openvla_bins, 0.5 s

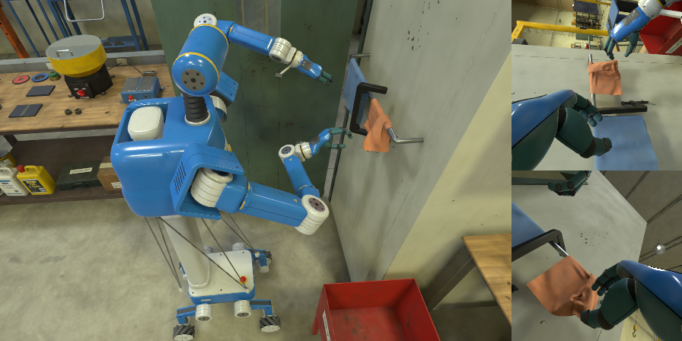R 344 -116 1221, 98 11 18, 21 -68 -70, 40, tips 15 19 124, 21 75 125, 4 75 125. L 280 -369 1308, 65 21 73, -61 -42 67, 34, tips 15 -23 124, 21 -71 125, 4 -72 126. Base. Camera 1976, -4 -69 -73

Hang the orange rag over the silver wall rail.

93 135 126 128 116 138 108 128 128 128 128 128 128 128 128 128 128 128 128 128 128 128 90 128 128 128 128 128 128 128 128 128 128 128 128
